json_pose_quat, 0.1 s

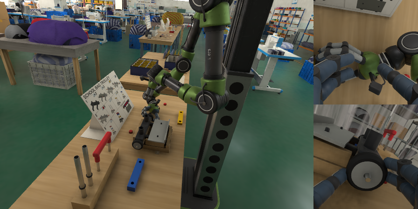R 309 21 58, 4 100 2, 87 -4 50, 49, tips 0 -33 145, 12 33 146, -12 33 146. L 333 -52 176, 25 -23 -94, -2 -97 23, 33, tips 0 26 145, 12 -25 147, -12 -25 147. Base. Camera 137 957 685, 12 -87 -49, -98 -18 7
{"right": {"position": [0.309, 0.021, 0.058], "rotation": [0.346, -0.362, -0.599, -0.625], "gripper": 0.049, "thumb": [0.000, -0.033, 0.145], "index": [0.012, 0.033, 0.146], "middle": [-0.012, 0.033, 0.146]}, "left": {"position": [0.333, -0.052, 0.176], "rotation": [0.116, 0.985, 0.003, 0.127], "gripper": 0.033, "thumb": [0.000, 0.026, 0.145], "index": [0.012, -0.025, 0.147], "middle": [-0.012, -0.025, 0.147]}, "base": [0.000, 0.000, 0.000]}

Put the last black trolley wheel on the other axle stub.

{"right": {"position": [0.310, 0.020, 0.058], "gripper": 0.035, "thumb": [0.000, -0.032, 0.145], "index": [0.012, 0.032, 0.146], "middle": [-0.012, 0.032, 0.146]}, "left": {"gripper": 0.034}}
